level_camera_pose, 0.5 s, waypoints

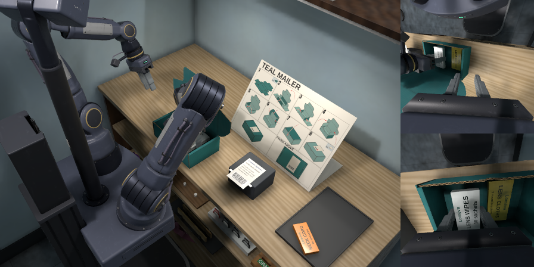R -32 993 963, 8 99 6, -64 1 77, 57. L -197 860 1117, 34 91 -24, -59 41 70, 34. Base. Camera 1043, 0 71 71, 100 1 0
R492748491508599506436501577057 L451715529534591476441541570034 B500500500

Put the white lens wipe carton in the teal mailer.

R492756491508599507437500577054
